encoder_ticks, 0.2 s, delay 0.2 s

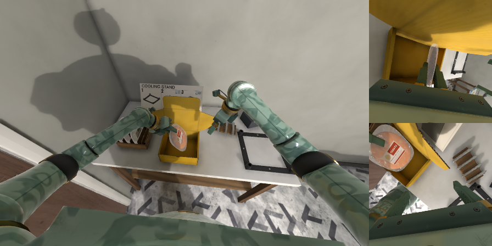R joints 51 21 -46 90 92 -121 33, 506 -110 250, 14 19 -97, 82 -57 0, 110. L joints 37 33 -48 92 82 -68 60, 500 108 176, 30 -56 -77, 0 -81 59, 15. Torso joints 487. Base. Head 6 49. Camera 104 8 702, 66 7 -75, 10 -99 0
2625,2284,1527,3075,3097,672,2422,110,2466,2426,1503,3098,2978,1271,2735,15,487,0,0,2048,2113,2602

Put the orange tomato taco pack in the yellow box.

2625,2284,1527,3075,3096,673,2422,110,2425,2354,1497,2992,2941,1369,2629,0,487,0,0,2048,2112,2601
